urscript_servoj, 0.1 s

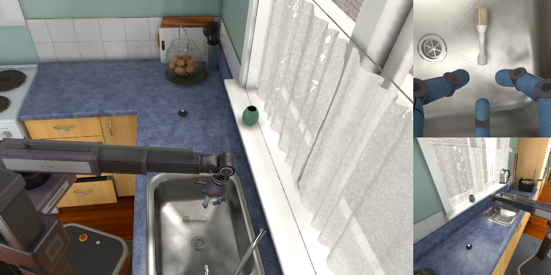R joints 74 153 175 0 -103 -60, 244 -687 891, -6 21 -98, 97 -23 -11, 34, tips 0 -25 147, 21 13 147, -22 13 146. Torso joints 651. Camera -566 -874 2045, 71 19 -68, 29 -96 4
servoj([1.2957, 0.153, 0.175, 0.0005, -1.7911, -1.0473])
rq_move(194)
set_thumb([0.000, -0.025, 0.147])
set_index([0.021, 0.013, 0.147])
set_middle([-0.022, 0.013, 0.146])
set_torso([0.651])

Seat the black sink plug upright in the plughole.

servoj([1.2954, 0.152, 0.174, 0.0010, -1.7809, -1.0468])
set_middle([-0.021, 0.013, 0.146])
set_torso([0.674])
